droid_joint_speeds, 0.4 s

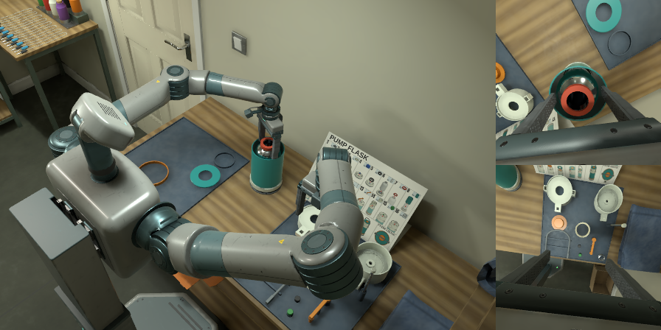R joints -12 125 15 123 119 -73 37, 435 -417 389, 0 0 -100, 0 -100 0, 128. L joints 90 9 -94 68 91 -86 -143, 705 6 212, 0 0 -100, 37 93 0, 104. Torso joints 781. Base. Camera -221 -744 1393, 50 46 -73, 69 -72 1

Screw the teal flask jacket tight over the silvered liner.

[-0.01, -0.01, 0.00, 0.01, -0.01, 0.01, 0.01, 0.00, -0.02, 0.00, 0.02, 0.00, -0.02, 0.00, -0.33, 0.12, 0.006, 0.000, 0.000, 0.000]
